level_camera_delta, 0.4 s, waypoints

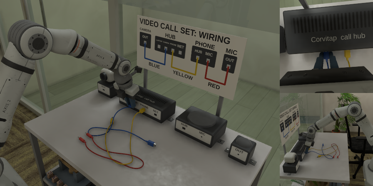R -32 624 973, 19 96 22, 76 0 -65, 17. Base. Camera 668, 1 50 87, 100 -1 0

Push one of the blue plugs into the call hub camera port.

R499499498500500500515 B500500500
